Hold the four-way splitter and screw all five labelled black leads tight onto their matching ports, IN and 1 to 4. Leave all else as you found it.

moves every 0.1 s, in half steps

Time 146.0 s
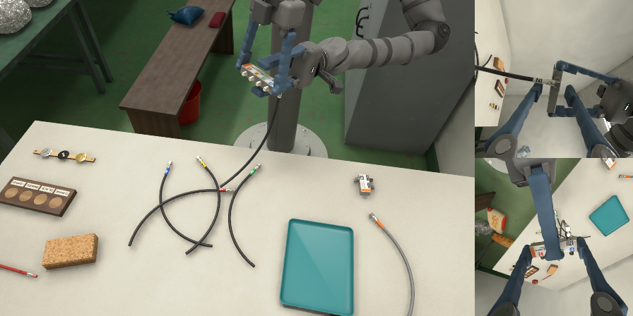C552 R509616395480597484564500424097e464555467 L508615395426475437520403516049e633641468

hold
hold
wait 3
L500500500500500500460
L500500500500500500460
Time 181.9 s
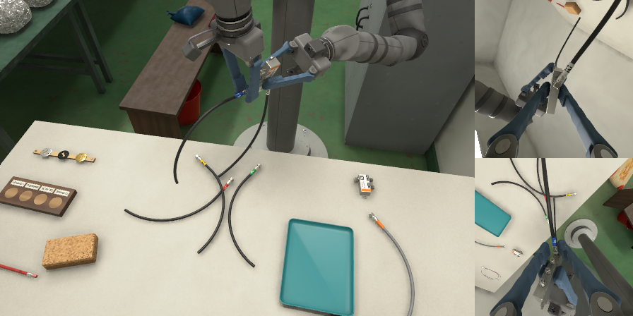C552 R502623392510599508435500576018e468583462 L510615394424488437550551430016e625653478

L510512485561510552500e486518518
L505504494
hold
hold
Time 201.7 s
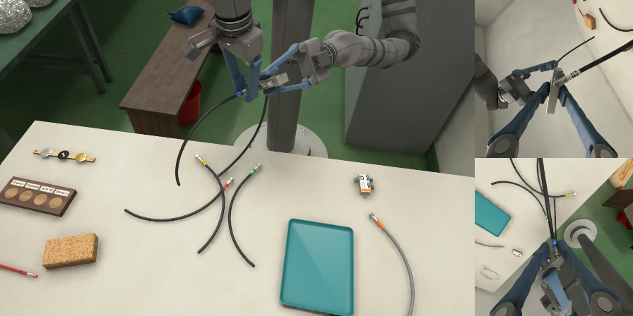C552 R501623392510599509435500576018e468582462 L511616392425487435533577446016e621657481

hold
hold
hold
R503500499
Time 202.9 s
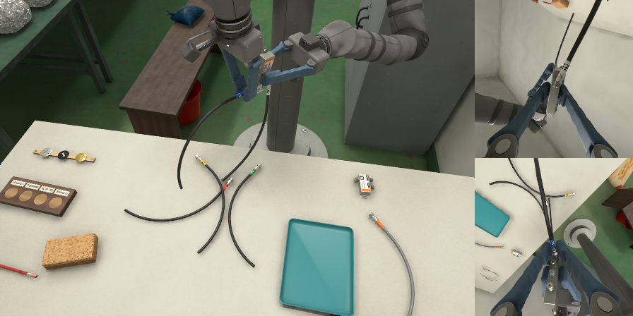C552 R501624392510599510435499576010e468582462 L508613397425487435565508424016e625652476

R504496497498500499497 L467510537370482390500e536440449
R503498499498500499497 L469520534372482391500
R503498499500500500497 L476520526394484409500
R502498501500500500497 L485516517432490440500
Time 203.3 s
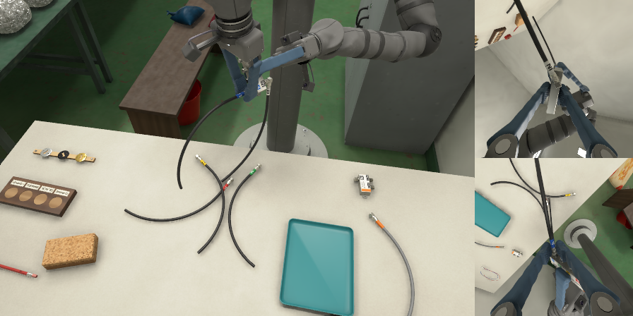C552 R501623392510599509435500576010e468582462 L503616401425486436555432450016e629645470

L492508507466496469500
hold
hold
hold
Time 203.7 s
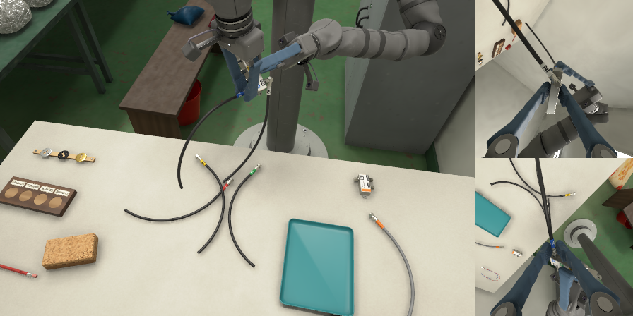C552 R501623392510599509435500576010e468582462 L503616402424487436549424458016e630642468

R500500500500500500510
R500500500500500500508
hold
hold
hold
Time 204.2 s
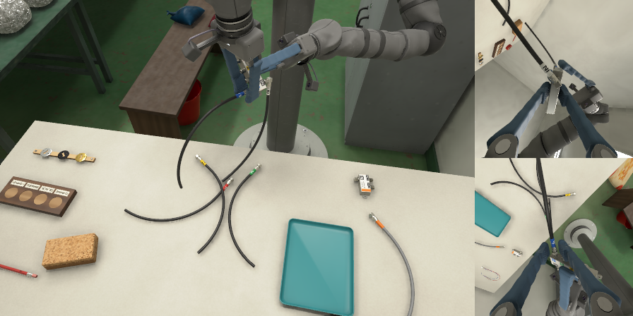C552 R501623392510599509435500576020e468582462 L502616402424487436549424457016e630642467

hold
hold
L505494496524504519500
L514484487559510551500
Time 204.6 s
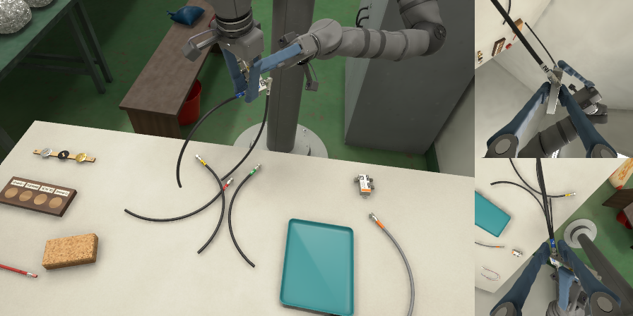C552 R501623392510599509435500576018e468582462 L503616402424487436551428454016e630642468

R500498500 L522480480594516580500
L529480470614518597500
L531488466623520606500
L533496463626520608500e473548544
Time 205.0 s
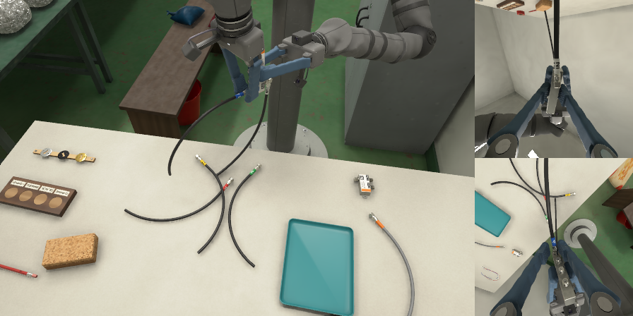C552 R501623392510599509435500576018e468582462 L506614397424488436565495424016e627648473

L531508462626520608500e470546545
L529516465626520608500e466544543
L521518473603516589500e470536536
L513514484568510560500e477524527
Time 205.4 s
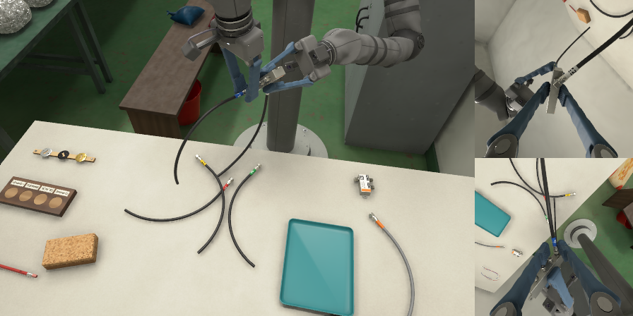C552 R501623392510599509435500576018e468582462 L511616392424487436540569439016e623655479

Le485514515
hold
L500500500
hold
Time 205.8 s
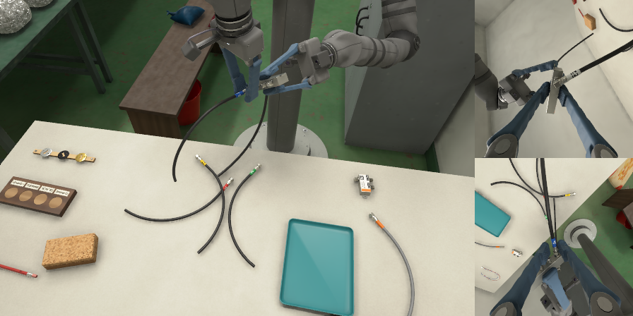C552 R501623392510599509435499576018e468582462 L511616392425487435533578446016e622656481

hold
hold
R501502498501500498489
hold
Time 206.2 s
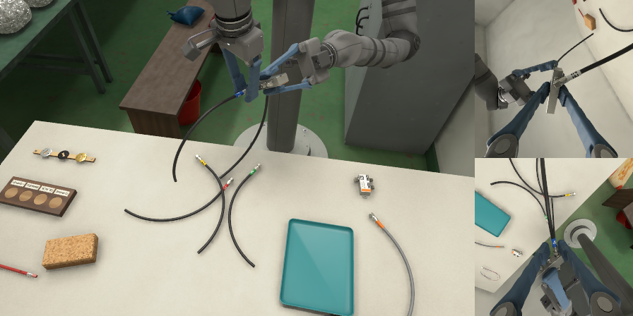C552 R501623392510599509435499576018e468582462 L511616392425487435533578446016e622656481

hold
R502500501500500500500
hold
R503498499
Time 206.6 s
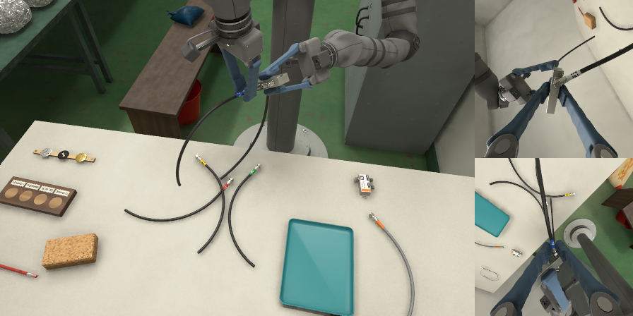C552 R501623392510599510435499576010e469582462 L512616391425487435533577446016e621657481

R503498499500500500496
R503498499500500500504
L495500504494500495500
L489492512465496468500
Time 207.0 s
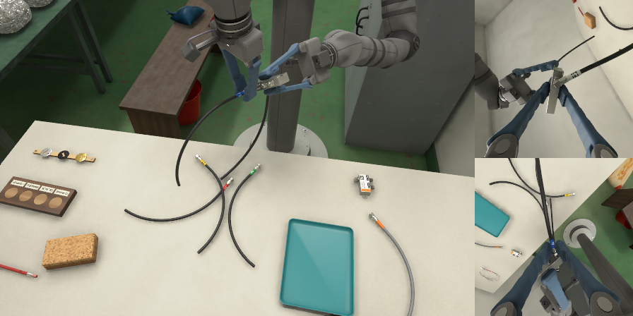C552 R501623392510599510435499576010e469582462 L511616391425487435534576445016e621657481

L484484523427490437500
L477482531397484411500
L472486537380482397500
L468496540374482392500
